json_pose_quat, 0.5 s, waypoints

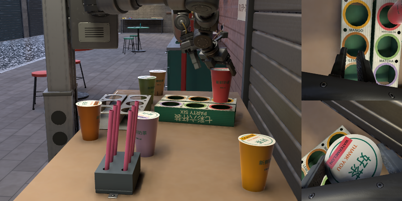R 562 -109 221, 52 44 -73, 65 -76 0, 93. L 493 68 218, 32 -19 -93, -49 -87 0, 20. Base. Camera 144 -1583 469, 8 97 -24, 100 -8 0
{"right": {"position": [0.562, -0.109, 0.221], "rotation": [0.127, -0.873, -0.322, -0.344], "gripper": 0.093}, "left": {"position": [0.493, 0.068, 0.218], "rotation": [0.049, 0.949, -0.250, 0.183], "gripper": 0.020}, "base": [0.000, 0.000, 0.000]}

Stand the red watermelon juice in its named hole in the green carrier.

{"right": {"position": [0.563, -0.105, 0.215], "rotation": [0.126, -0.873, -0.322, -0.345], "gripper": 0.090}, "left": {"position": [0.492, 0.068, 0.218]}, "base": [0.000, 0.000, -0.001]}
